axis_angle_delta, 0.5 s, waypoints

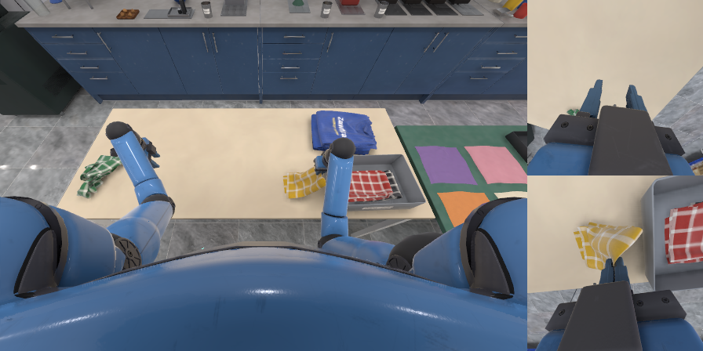R 479 -248 179, 18 3 -98, 4 -100 -2, 6. L 543 509 165, 11 1 -99, -98 -17 -11, 45. Base. Head 0 62. Camera 95 0 863, 47 0 -88, 0 -100 0

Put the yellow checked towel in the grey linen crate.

right position: 0.5 -20.3 0.2; rotation: -0.83 0.55 -0.09 13.8; gripper: 0.6
left position: 0.0 0.0 0.0
